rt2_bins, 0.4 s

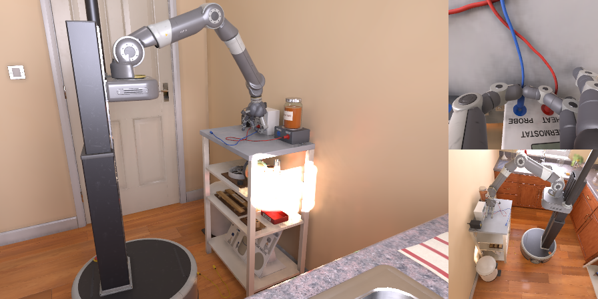R 713 129 885, 15 16 -98, -23 96 12, 0, tips 0 -13 158, 30 94 177, 0 8 160, -30 94 176. Base. Camera -11 -1358 1292, 32 90 -30, 94 -34 -1

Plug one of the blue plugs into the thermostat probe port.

0 129 129 137 129 118 132 255 128 130 127 128 128 127 128 123 125 128 128 128 128 128 128
